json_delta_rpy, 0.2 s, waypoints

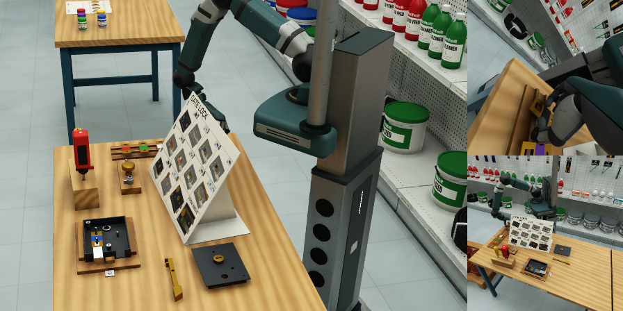R 398 27 22, -12 25 -96, -91 -41 0, 15, tips 17 25 107, 17 65 108, 6 44 67. Base. Camera -788 1656 1080, 49 -73 -48, -82 -57 3

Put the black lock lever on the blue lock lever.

{"arm": {"position": {"x": -0.1, "y": 0.1, "z": 2.4}, "rotation": {"roll": 0.0, "pitch": 0.1, "yaw": 0.0}, "grip": 0.12, "thumb": {"thumb_x": -0.5, "thumb_y": 1.2, "thumb_z": -1.1}, "index": {"index_x": 0.2, "index_y": -3.3, "index_z": -1.3}, "middle": {"middle_x": 0.0, "middle_y": 0.0, "middle_z": -0.1}}}
